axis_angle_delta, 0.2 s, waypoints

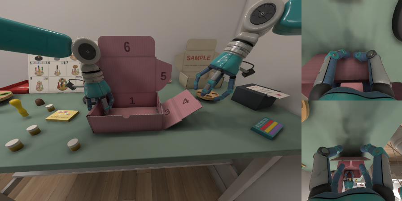R 473 -216 957, 0 38 -92, -70 66 27, 59, tips 0 -37 123, 36 0 123, 0 36 123, -36 0 123. L 500 165 872, -1 -1 -100, 74 67 -2, 12, tips 0 13 119, 13 0 120, 0 -12 118, -11 0 118. Base. Head -3 30. Camera 165 -5 1107, 87 -5 -50, -5 -100 0

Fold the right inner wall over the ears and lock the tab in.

right position: 0.5 -0.3 -2.9; rotation: -0.28 0.62 0.73 0.6; thumb: 0.0 0.1 -0.1; index: 0.0 0.0 0.0; middle: 0.0 0.0 0.0; ring: 0.0 0.0 0.0
left position: -0.2 0.1 -1.3; rotation: 0.44 0.76 -0.48 0.3; gripper: 0.1; thumb: 0.0 -2.3 -1.7; index: -3.5 0.0 -3.2; middle: 0.0 2.8 -2.3; ring: 2.8 0.0 -2.4
base: 0.0 0.0 0.0
